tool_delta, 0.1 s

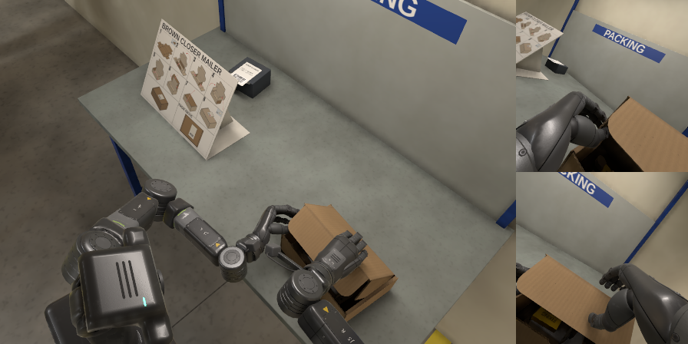R 192 902 441, 26 88 39, 68 -45 58, 59, tips 15 11 124, 21 84 126, 4 84 125, -12 85 122, -28 87 109. L 115 978 577, 95 23 20, 15 23 -96, 1, tips 14 -37 124, 21 -54 125, 5 -51 124, -12 -55 121, -28 -49 109. Base. Camera 1107, 0 80 60, 100 0 0

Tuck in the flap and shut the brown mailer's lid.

R495499526499501500506t501495500m500500500r500500500l500500500 L501501500499500500499t501486496i500507497m500508496r500500500l500500500 B500500500
